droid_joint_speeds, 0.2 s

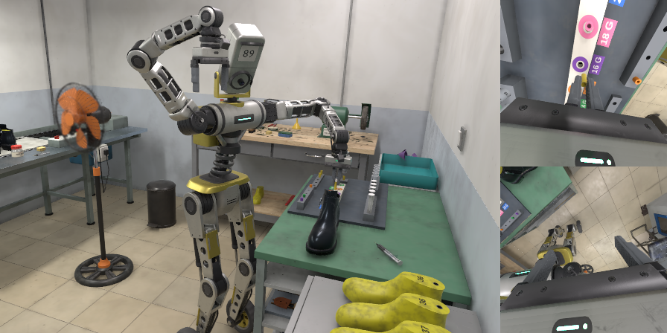R joints 16 143 19 96 -29 111 -160, 252 -316 516, 0 0 -100, 0 -100 0, 110. L joints 103 71 -120 113 -93 72 -27, 380 331 83, 0 0 -100, -93 -36 0, 10. Torso joints 473. Base. Camera 1168 -1156 624, -63 72 -28, 74 67 4

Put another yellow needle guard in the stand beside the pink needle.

[0.01, 0.00, 0.00, 0.01, 0.00, 0.00, 0.01, 0.00, -0.10, -0.31, 0.01, -0.22, 0.06, -0.12, 0.07, 0.93, 0.002, 0.000, 0.000, 0.00]
